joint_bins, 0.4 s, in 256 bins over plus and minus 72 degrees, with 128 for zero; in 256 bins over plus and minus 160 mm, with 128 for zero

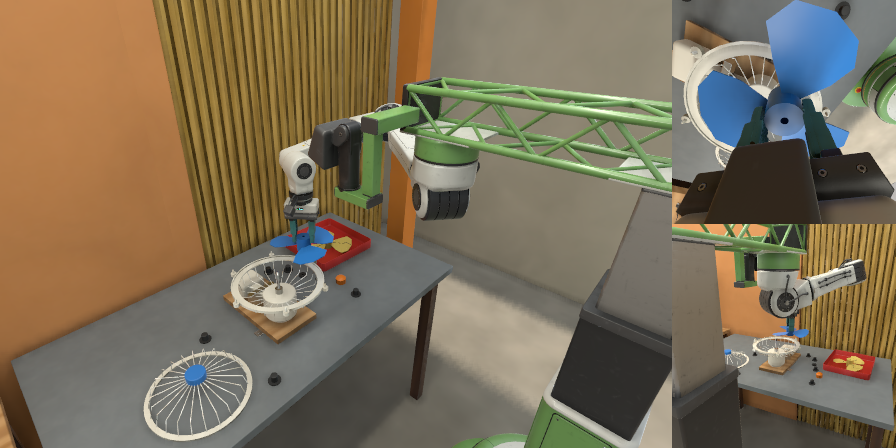R joints 39 104 -100 114 -81 75 -56, 702 117 273, -1 0 -100, -78 -62 0, 42. Torso joints 450. Base. Camera -92 765 873, 62 -62 -48, -71 -71 -1

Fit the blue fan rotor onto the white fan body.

105 127 128 112 131 131 135 88 128 128 128 128
